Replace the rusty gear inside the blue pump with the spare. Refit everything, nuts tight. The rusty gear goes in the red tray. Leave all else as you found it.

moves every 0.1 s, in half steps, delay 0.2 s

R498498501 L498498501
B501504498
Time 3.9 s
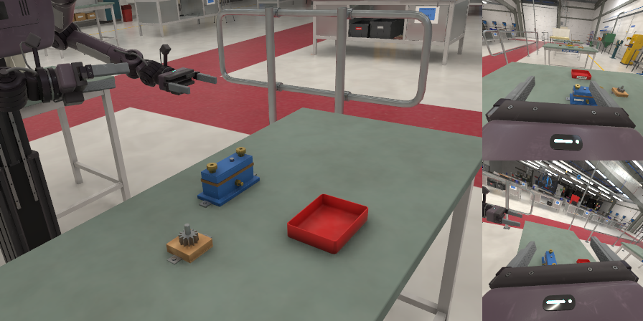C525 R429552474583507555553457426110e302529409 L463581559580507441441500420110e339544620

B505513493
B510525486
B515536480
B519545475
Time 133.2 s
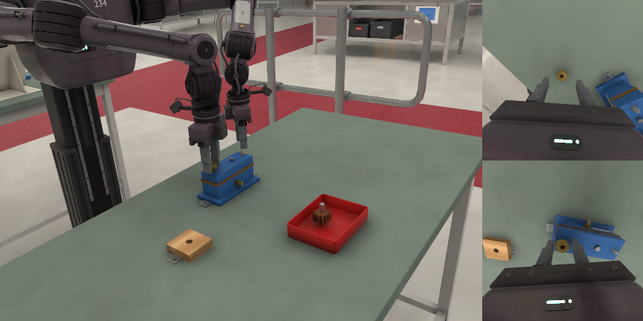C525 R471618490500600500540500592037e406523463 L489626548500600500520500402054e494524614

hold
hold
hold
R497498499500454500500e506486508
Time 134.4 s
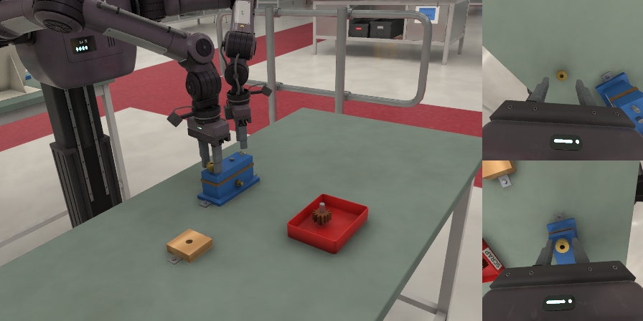C525 R471618490500600500419500558037e408511468 L489626549500600500520500402054e494524614

R496498500500392500500e503508501
R496498500500392500500e503508503
R497498499500392500500e502500504
R498498501500392500500e502500504
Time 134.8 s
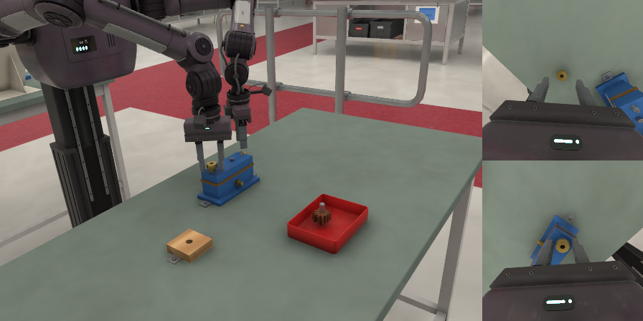C525 R471617490499600500402499480037e409511468 L489626549500600500520500402054e494524614

R496498502500392500500e501500502
R496498502500392500500e502500504
R497498499500392500500e500502500
R496498500500392500500e503506503
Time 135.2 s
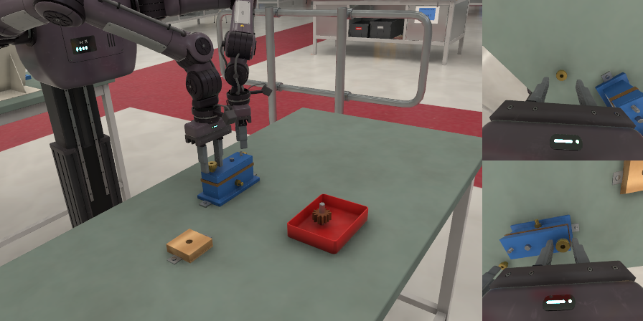C525 R471617490500600500448499415037e409510469 L489626549500600500520500402054e494524614

R496498500500392500500e503506503
R496500500502392499500e503506503
R497500499502392499500e502498505
R497498499500392500500e503498507
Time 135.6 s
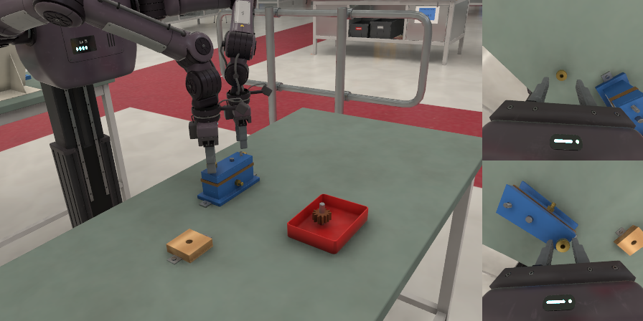C525 R471617490500600500536500407037e409510468 L489626549500600500520500402054e494524614

R496496502500392500500e504506505
R498496501500392500500e503508501
R497500499500392500500e503508503
R496500500500392500500
